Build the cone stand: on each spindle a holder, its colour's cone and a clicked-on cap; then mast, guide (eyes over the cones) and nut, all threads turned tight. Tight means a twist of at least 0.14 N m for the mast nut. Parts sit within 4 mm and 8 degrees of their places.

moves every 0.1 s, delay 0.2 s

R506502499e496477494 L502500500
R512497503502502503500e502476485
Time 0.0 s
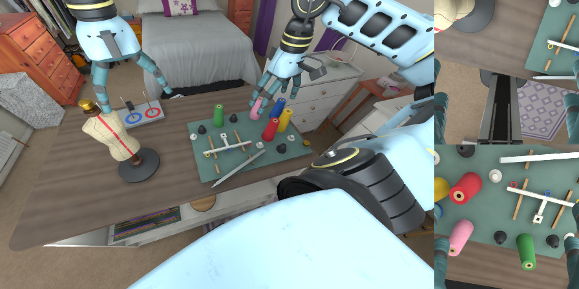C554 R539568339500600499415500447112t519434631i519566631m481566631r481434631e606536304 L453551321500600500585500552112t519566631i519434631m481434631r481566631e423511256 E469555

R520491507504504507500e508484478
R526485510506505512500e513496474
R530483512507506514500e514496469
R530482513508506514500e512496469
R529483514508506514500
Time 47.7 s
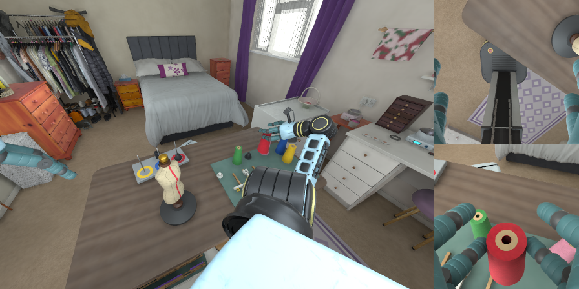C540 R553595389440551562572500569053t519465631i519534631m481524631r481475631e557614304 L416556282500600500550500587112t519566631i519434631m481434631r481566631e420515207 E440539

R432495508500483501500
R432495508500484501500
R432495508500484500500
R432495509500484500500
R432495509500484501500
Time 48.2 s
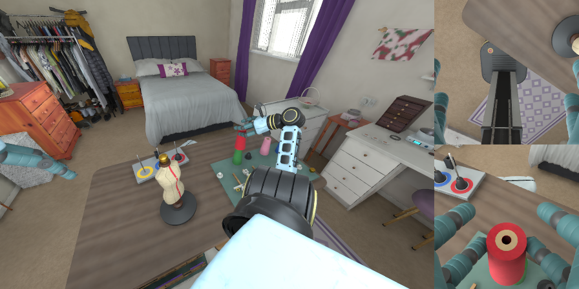C540 R524593392427550547554500584053t519465631i519534631m481524631r481475631e552614310 L416556282500600500550500587112t519566631i519434631m481434631r481566631e420515207 E440539

R432495509500484501500
R432495509500484501500
R432495508501484501500
R432494508501484501500
R432494508501484501500
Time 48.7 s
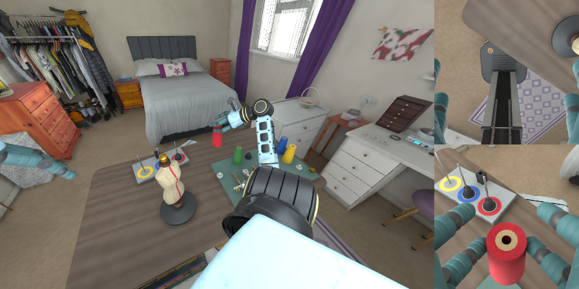C540 R494590395419550529534501594053t519465631i519534631m481524631r481475631e547610320 L416556282500600500550500587112t519566631i519434631m481434631r481566631e420515207 E440539

R432494509500484500500
R432495509500485500500e463473533
R433495509500485501500
R434496509501485501500
R443505508501487501500
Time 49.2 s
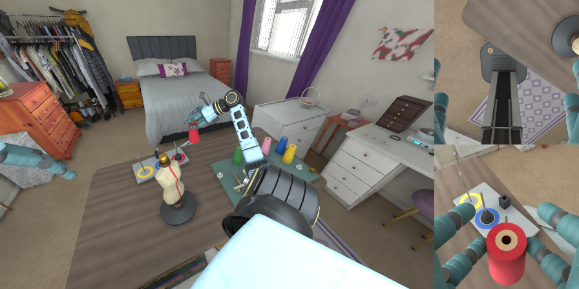C540 R465588398414551509511501599053t519465631i519534631m481524631r481475631e538601333 L416556282500600500550500587112t519566631i519434631m481434631r481566631e420515207 E440539

R455513506501490501500
R473515504
hold
hold
R502501500500500500500
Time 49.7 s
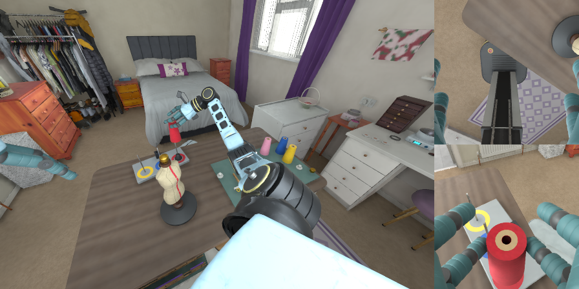C540 R442589400414550494493501600053t519465631i519534631m481524631r481475631e524593341 L416556282500600500550500587112t519566631i519434631m481434631r481566631e421515207 E440539

hold
hold
hold
hold
hold
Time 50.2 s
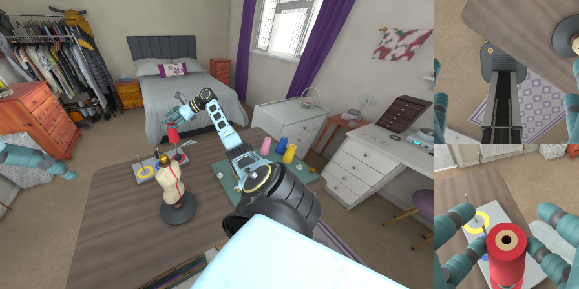C540 R441590401414550493492500600053t519465631i519534631m481524631r481475631e523592341 L416556282500600500550500587112t519566631i519434631m481434631r481566631e421515207 E440539

R502500499
hold
hold
hold
R502515499
R502530499
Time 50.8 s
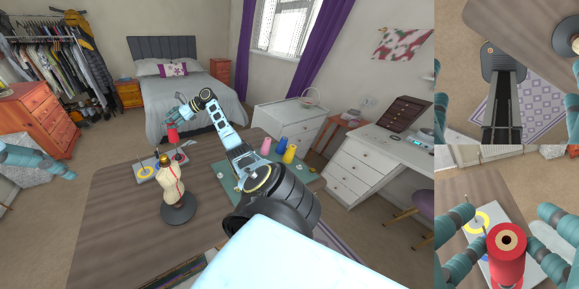C540 R441590400414550493492500600053t519465631i519534631m481524631r481475631e523592341 L416556282500600500550500587112t519566631i519434631m481434631r481566631e421515207 E440539

R502544500
R502548500
R503550500
R503549499
R502540499
